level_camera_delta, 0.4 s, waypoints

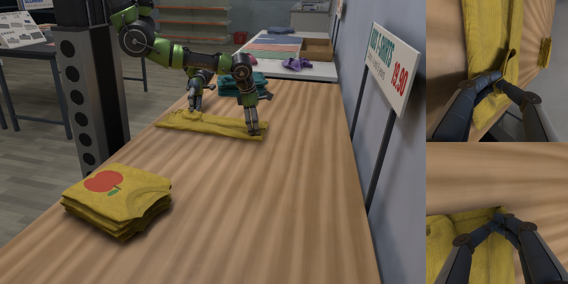R 153 476 1030, 16 90 -40, -32 -33 -88, 0, tips 0 -5 145, 12 2 147, -12 2 147. L -82 468 1216, -11 63 -77, -28 -76 -59, 0, tips 0 4 144, 12 -1 147, -12 -5 146. Base. Camera 504, 0 45 89, 100 0 0

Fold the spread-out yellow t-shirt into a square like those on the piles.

R501500502t500527481i500477486m500477486 L501500503502500499500t500474483i500523486m500523487
